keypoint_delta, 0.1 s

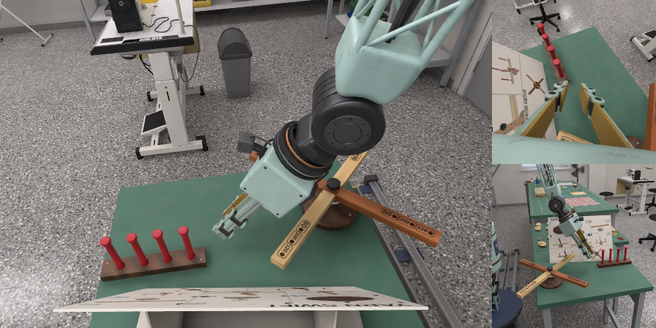R -61 511 389, -51 84 16, 40 7 91, 33. Camera 623, -4 68 73, 100 5 0

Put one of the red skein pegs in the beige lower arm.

R482512489493494490478490496
